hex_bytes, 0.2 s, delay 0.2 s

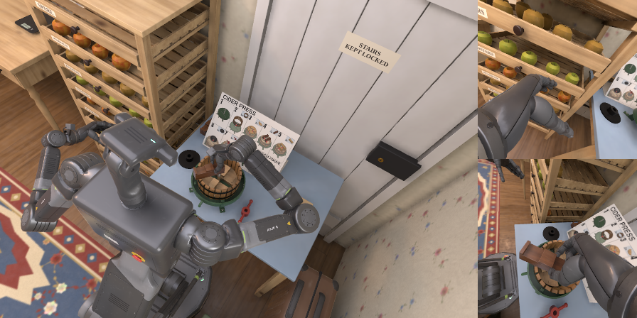R 26 959 583, -17 96 -24, -35 17 92, 16, tips 15 26 124, 15 69 125, 6 45 63, -10 43 55, -22 42 51. L -441 1080 779, 82 57 3, 3 0 -100, 96, tips 15 12 123, 21 -106 124, 4 -106 125, -13 -107 122, -28 -104 102. Base. Camera 1225, 11 83 54, 99 -13 0

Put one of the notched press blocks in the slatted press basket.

68785093281275954AFCD8008008008008008008008008008008008008008008008037FE804800800800000800800800800800800800800800800800800800800800800800800
